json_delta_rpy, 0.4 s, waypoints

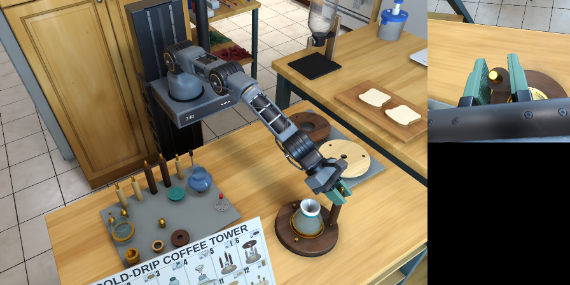R 846 107 1042, 77 26 -58, 32 -95 0, 25. Base. Camera 1201 -455 1837, -65 32 -69, 50 86 -7

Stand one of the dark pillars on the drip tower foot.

{"arm": {"position": {"x": -1.3, "y": 0.1, "z": -16.7}, "rotation": {"roll": -0.5, "pitch": -0.2, "yaw": 0.0}, "grip": 0.00}}
